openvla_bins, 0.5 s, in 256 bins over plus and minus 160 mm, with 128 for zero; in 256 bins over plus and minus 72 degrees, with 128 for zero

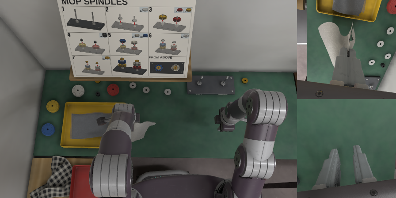R 324 117 1204, 1 33 94, -1 94 -33, 25. L -77 83 1059, 0 16 99, 1 -99 16, 2. Base. Camera 1287, -1 -32 -95

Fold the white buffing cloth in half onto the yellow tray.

132 126 124 128 128 128 106 181 131 131 128 128 128 11 128 128 128
